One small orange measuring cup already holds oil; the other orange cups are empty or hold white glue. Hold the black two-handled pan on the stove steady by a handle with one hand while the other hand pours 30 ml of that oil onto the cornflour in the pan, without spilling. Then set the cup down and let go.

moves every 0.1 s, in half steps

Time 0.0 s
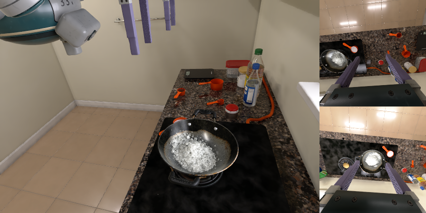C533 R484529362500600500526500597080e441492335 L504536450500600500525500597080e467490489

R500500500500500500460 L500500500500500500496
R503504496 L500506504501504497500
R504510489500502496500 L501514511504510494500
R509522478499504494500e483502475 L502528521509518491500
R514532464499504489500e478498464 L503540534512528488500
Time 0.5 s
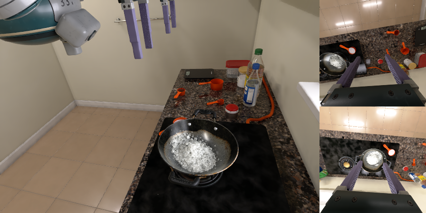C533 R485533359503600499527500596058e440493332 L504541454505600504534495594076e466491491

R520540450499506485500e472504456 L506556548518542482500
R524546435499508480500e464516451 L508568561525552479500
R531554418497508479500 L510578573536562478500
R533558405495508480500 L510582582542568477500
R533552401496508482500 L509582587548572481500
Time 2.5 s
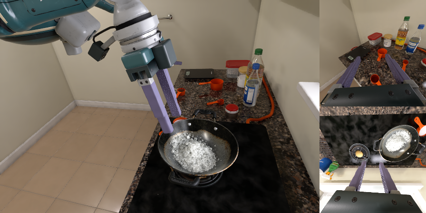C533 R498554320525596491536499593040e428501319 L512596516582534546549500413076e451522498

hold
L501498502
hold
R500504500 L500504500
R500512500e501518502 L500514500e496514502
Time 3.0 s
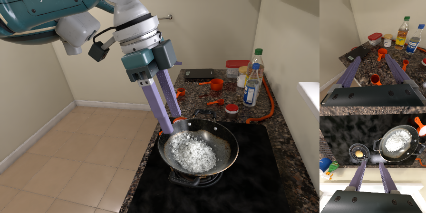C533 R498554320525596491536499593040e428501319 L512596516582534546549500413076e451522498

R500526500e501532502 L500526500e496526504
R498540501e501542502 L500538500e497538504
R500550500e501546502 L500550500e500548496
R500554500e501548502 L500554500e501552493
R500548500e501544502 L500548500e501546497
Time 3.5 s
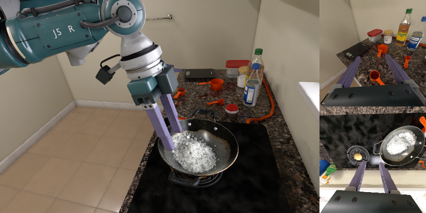C533 R498566320525597491536499593040e428511319 L512608516582534546549500413076e451533498

R500546500e500544500 L500546500e500544500
R500542500e500544500 L500544500e501542502
R500546500e501548502 L500548500e500546500
R500544500e501546502 L500546500e498544501
R500546500e501544502 L500544500e498542501
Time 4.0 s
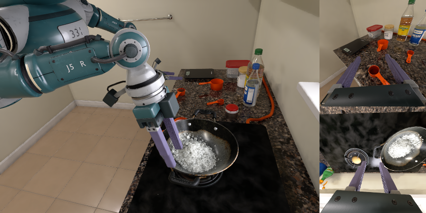C533 R498578320525597491536499593040e428523319 L512620516582534546549500413076e451545497

R500542500e500540500 L500540500e501538502
R500542500e500542500 L500542500e501540502
R500542500e501544502 L500544500e501542502
R500542500e501544502 L500544500e499542503
R500542500e501544502 L500540500e500540504
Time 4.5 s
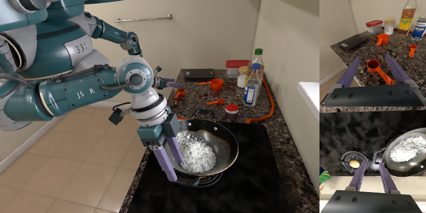C533 R498589320525597491536499593040e428535319 L512631516582534546549500413076e451556498

R500532500e503538501 L500532500e500532509
R500518500e503524501 L500520500e499520507
hold
R500502500
hold
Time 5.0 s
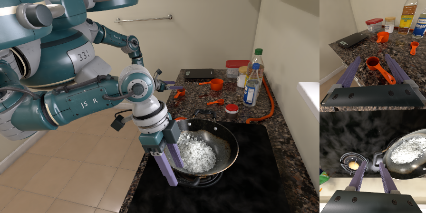C533 R498592320525596491536499593040e428540319 L512634516582534546549500413076e451561499

L500502500
hold
R500502500500500500492 L500502500499500503500
R501506502 L501504502495500509500
R504512503 L502506504489500519500
R506520504 L503510505484500530500e489462532
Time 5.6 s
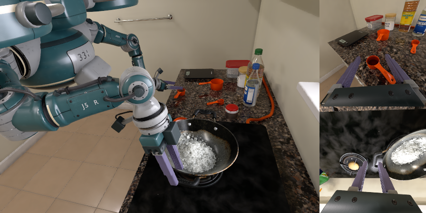C533 R498593320525596491536499593032e428541319 L512635516579541545549500413076e450558501

R510528502 L507516505481500534500
R512534501 L512522507482502531500
R511538499500502500500 L519528511485502523500
R511534499 L523534515491500513500
R508528498 L527538514496500506500
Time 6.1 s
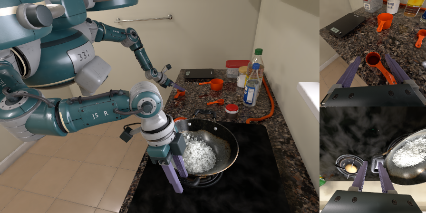C533 R501602320525597491537499593032e431544322 L516641519567564538549500413076e451554503

R505520497 L527538514
R502510499 L521530512
R502504499 L513520509
L507512505
hold
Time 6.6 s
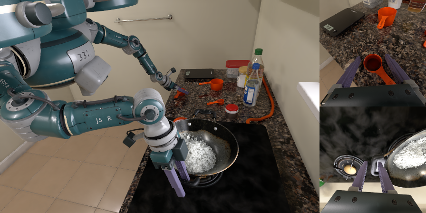C533 R502605320525597491537499593032e431545323 L520648521567564537549500413076e453562496

hold
hold
R500500500500500500495 L500500500500500500495
hold
hold
hold
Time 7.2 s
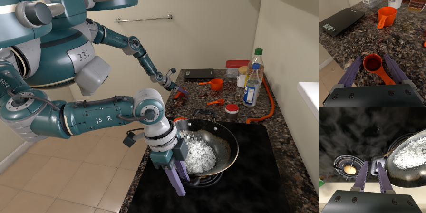C533 R502605320525597491537499593027e431545323 L521649521567564537549500413071e453562496

R498500501500500500495 L500500500500500500495
hold
R499500498500500500495 L500500500500500500495
hold
R499502498500500500495 L500500500500500500495
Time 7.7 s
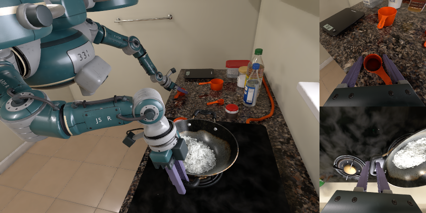C533 R502605320525596491537499593019e431545323 L521649521567564537549500413057e453562496

hold
L500500500500500500495
hold
L500500500500500500495
R500500500
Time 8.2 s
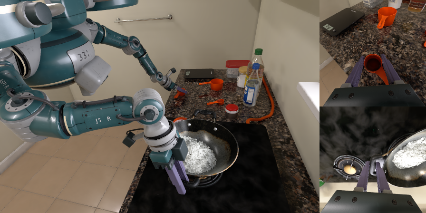C533 R502605320525596491537499593018e431545323 L521648521567564537549500413050e453562496

L500500500500500500495
L500500500500500500505
L500500500500500500505
hold
L500500500500500500505
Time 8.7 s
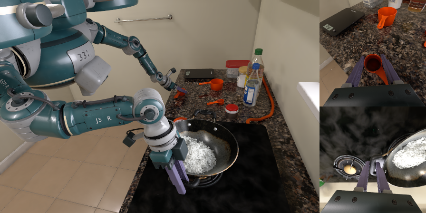C533 R502605320525596491537499593018e431545323 L521648521567564537549500413049e453562496

hold
L499496498
L500490496
L501482488500502500500
L503476479500504500500
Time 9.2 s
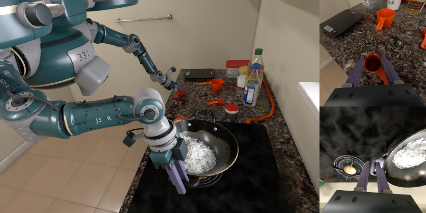C533 R502605320525596491537499593018e431545323 L521646520567564537548500412049e453560497

L504468467500506500500
L503464456500510500500
L505458442500512500500
L506452430500514500500
L506448417500516500500
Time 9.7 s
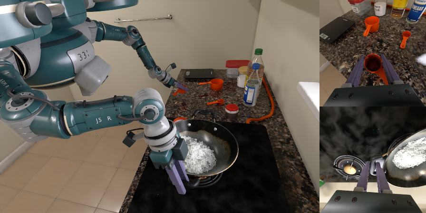C533 R502605320525596491537499593018e431545323 L522635505570565530539500408049e453551502

L506444408499518498500
L507444401499520498500e508472503
L507446396500520500500
L506448394500520500500
L503448394500522500500
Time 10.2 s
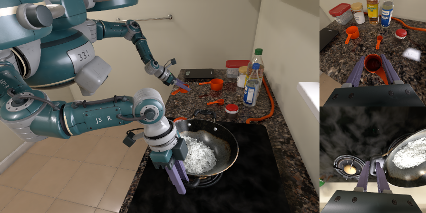C533 R502605320525596491537499593018e431545323 L523621479574564518523500403049e455545503

L503448394500522500500
L502448392500522500500
L502450392500522500500
L502450392500522500500e533484463
L500452393497522499500e535478458
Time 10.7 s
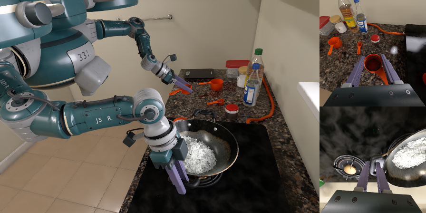C533 R502605320525596491537499593018e431545323 L523607451576564503503501400049e462541496

L500452391498522501500e533482455
L498456392500522500500e531484451
L499456389500522500500
L498458387499524498500
L496462388500524500500
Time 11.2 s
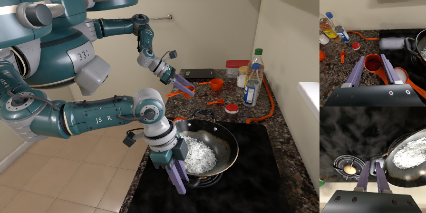C533 R502605320525596491537499593018e431545323 L522596422576564487483500401049e470537482

L495462386500524500500
L495466386498524501500
L494472385498526501500
L493476383498526501500
L493480383499526498500
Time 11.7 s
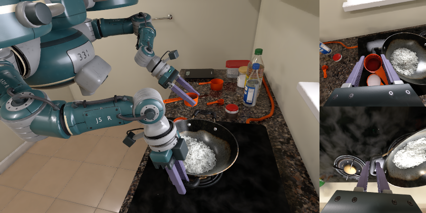C533 R502605320525596491537499593018e431545323 L521588392571565471462500407049e474533464

L493484383499528498500
L491490382500528500500
L492496384498528501500
L492502390498526501500
L492506399499524498500
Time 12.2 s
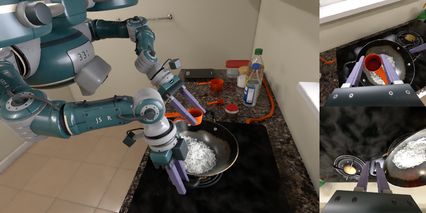C533 R502605320525596491537499593018e431545323 L519587362562565455441500419049e472534444

L491508411499522498500
L493510423499520498500
L497510439500516500500
L498510450500512500500
L498508465498508501500
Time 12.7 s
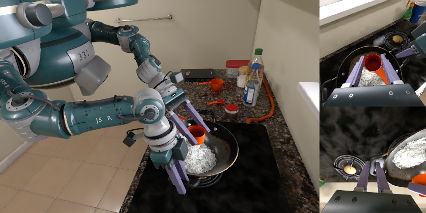C533 R502605320525596491537499593018e431545323 L517589345555565447430500428049e465538428

L498508479499506498500
L499506489
L501502497
hold
hold
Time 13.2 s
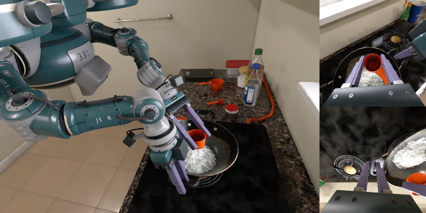C533 R502605320525596491537499593018e431545323 L517590343554564445429500430049e463540426

hold
hold
hold
hold
Le500488496
